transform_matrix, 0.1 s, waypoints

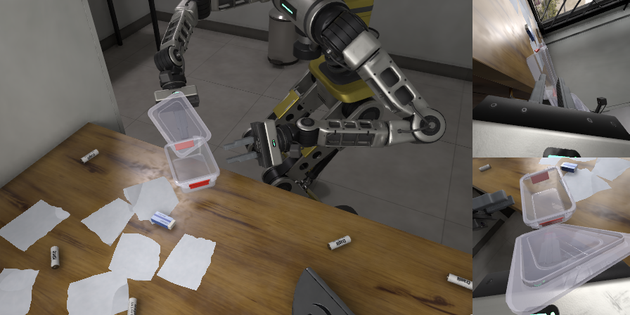R 489 230 401, 3 77 -64, 100 -4 0, 0. L 401 354 413, 100 7 1, 3 -51 86, 22. Camera 573 1011 1007, -20 -72 -67, -95 30 -3
right matrix: 0.021 0.999 0.029 0.489 0.641 -0.036 0.766 0.230 0.767 0.003 -0.642 0.401; gripper: 0.000
left matrix: -0.067 0.031 0.997 0.401 0.855 -0.514 0.074 0.354 0.515 0.857 0.008 0.413; gripper: 0.022

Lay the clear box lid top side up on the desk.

right matrix: 0.021 0.999 0.029 0.489 0.641 -0.035 0.766 0.230 0.767 0.003 -0.642 0.401
left matrix: -0.112 -0.019 0.993 0.398 0.719 -0.692 0.068 0.343 0.686 0.722 0.091 0.412
